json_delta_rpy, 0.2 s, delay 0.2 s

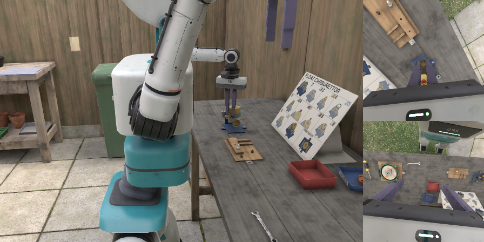R 360 -94 1342, 0 0 -100, 0 100 0, 128. L 343 476 952, 0 1 -100, -93 38 0, 14. Base. Camera 107 -919 1437, 1 94 -35, 100 -1 -2

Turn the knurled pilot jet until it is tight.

{"left": {"rotation": {"roll": -0.1, "pitch": 0.1, "yaw": -22.5}, "grip": 0.00}}
